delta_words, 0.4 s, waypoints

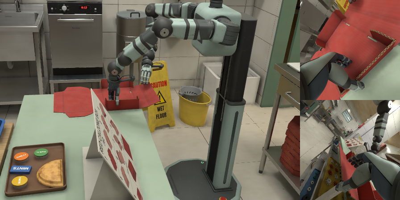R 19 776 1791, -6 87 -49, -9 -49 -87, 70, tips 11 -4 104, 18 78 105, 3 78 105, -11 79 103. L -132 786 1558, 8 94 -33, 23 -34 -91, 64, tips 13 1 104, 18 -74 107, 3 -77 105, -10 -76 102. Base. Camera 1674, 2 44 90, 100 -5 0

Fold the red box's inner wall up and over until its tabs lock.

R left 23 up 50 near 17 tipaway 0 close 15t503508501i500500500m500500500r500500500 L right 4 down 14 near 4 tipnear 2 tipright 1 open 3t500498500i500491499m500501500r500500500 B500500500
